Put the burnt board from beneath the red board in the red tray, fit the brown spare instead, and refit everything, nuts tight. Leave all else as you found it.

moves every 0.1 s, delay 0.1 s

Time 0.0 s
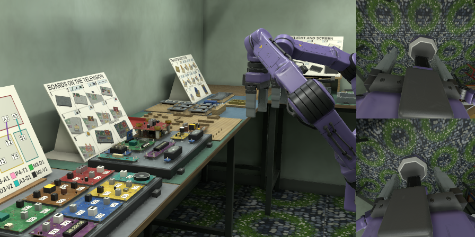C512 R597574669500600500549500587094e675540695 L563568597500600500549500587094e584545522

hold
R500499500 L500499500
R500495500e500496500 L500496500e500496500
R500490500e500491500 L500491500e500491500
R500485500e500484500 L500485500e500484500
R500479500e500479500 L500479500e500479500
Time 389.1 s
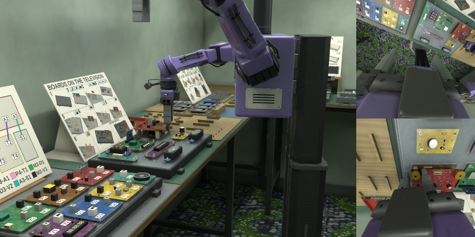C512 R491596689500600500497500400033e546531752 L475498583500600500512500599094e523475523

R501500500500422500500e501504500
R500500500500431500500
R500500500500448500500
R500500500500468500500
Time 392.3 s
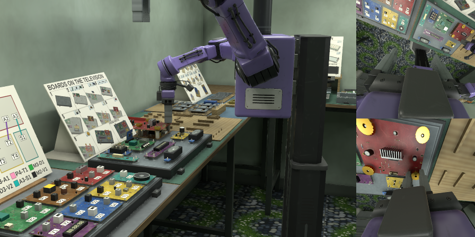C512 R491596689500600500512500599021e545526751 L474498584500600500512500599094e523475523

R501500499500579500500
R501500499500570500500e500497500
R501500499500553500500
R501500499500532500500
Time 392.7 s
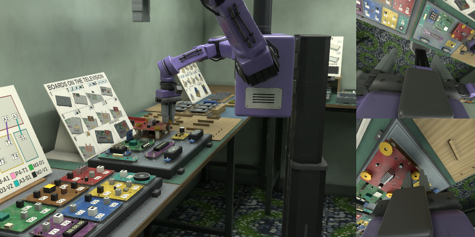C512 R491596689500600500583500556021e545524751 L475498584500600500512500599094e523474523

hold
hold
hold
hold
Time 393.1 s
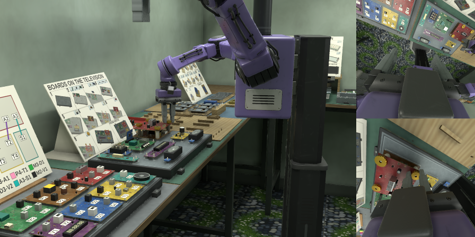C512 R491596689500600500595500531021e545524751 L474498584500600500512500599094e523475523

R501500499500500500512
hold
hold
hold
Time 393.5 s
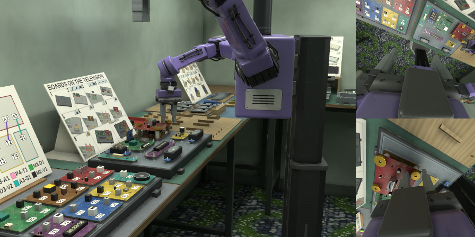C512 R491596689500600500595500531033e545524751 L475498583500600500512500599094e523475523

R500500501500498500500
R499500501500485500500
R500500500500468500500
R500499500500447500500
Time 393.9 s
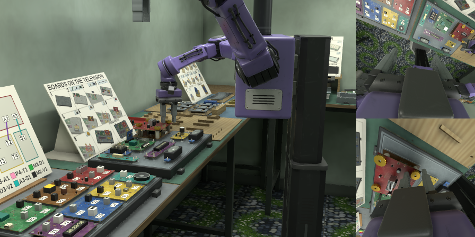C512 R491596689500600500594500534033e545524751 L475498583500600500512500599094e523475523

R500499500500432500500e500506501
R500500500500423500500
R500500500500419500500
R500501500500418500500e500505500
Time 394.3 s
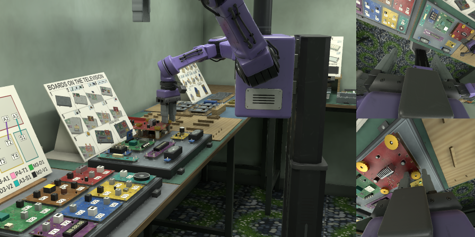C512 R491596689500600500556500583033e545525751 L475497583500600500512500599094e523474523

R500500500500417500500
R500500500500417500500e500506500
R500500500500417500500
R500500500500417500500
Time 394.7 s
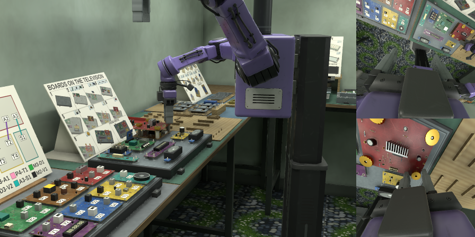C512 R491596689500600500471500596033e546526751 L475498583500600500512500599094e523475523

R500499500500417500500e501506500 Le500499500
R500499500500417500500
R500500500500417500500
R500500500500417500500
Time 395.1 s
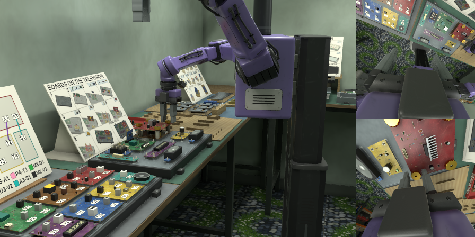C512 R491596689500600500407500537033e546528751 L475497583500600500512500599094e523475523

R500500500500417500500e501506500
R500500500500417500500
R501500500500417500500
R500500500500417500500
